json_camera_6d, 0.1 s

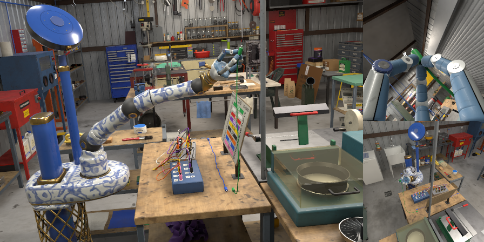R 220 -251 1316, 56 -38 -73, 43 89 -14, 6, tips 0 -17 147, 9 0 143, -8 0 143. Base. Camera 1685, -7 -96 -27
{"arm": {"position": [0.220, -0.251, 1.316], "rotation": [-0.708, 0.239, -0.664, 0.430, 0.893, -0.137], "gripper": 0.006, "thumb": [0.000, -0.017, 0.147], "index": [0.009, 0.000, 0.143], "middle": [-0.008, 0.000, 0.143]}, "base": [0.000, 0.000, 0.000]}

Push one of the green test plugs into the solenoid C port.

{"arm": {"position": [0.220, -0.251, 1.316], "rotation": [-0.708, 0.239, -0.664, 0.430, 0.892, -0.137], "gripper": 0.006, "thumb": [0.000, -0.016, 0.146], "index": [-0.008, -0.003, 0.134], "middle": [0.008, -0.003, 0.134]}, "base": [0.000, 0.000, 0.000]}
